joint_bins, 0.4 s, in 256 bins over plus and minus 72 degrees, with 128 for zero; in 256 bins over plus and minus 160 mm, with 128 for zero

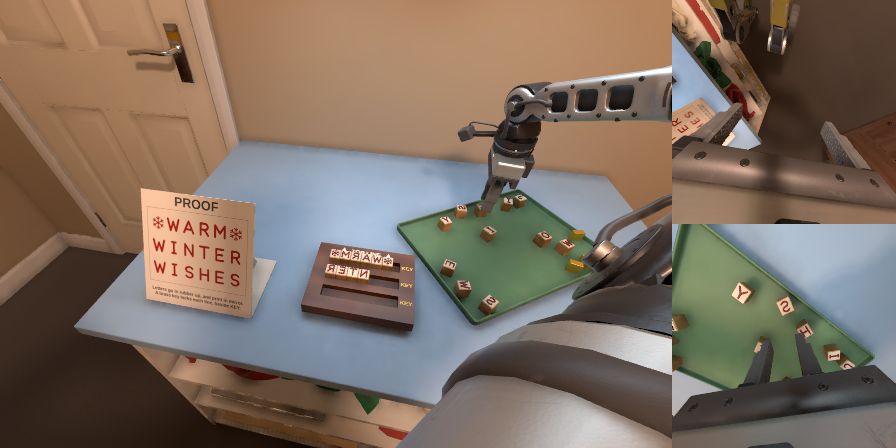R joints 8 100 -34 79 -74 66 -51, 309 -616 71, 0 0 -100, 54 -84 0, 32. L joints -21 132 46 133 -49 76 -118, 283 189 277, 0 0 -100, 0 100 0, 110. Torso joints 356. Base. Head -37 43. Camera 106 -50 474, 58 -44 -68, -61 -79 0

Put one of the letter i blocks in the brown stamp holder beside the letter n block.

148 98 150 80 92 157 100 74 128 128 128 128 128 128 128 255 128 128 128 128 128 128
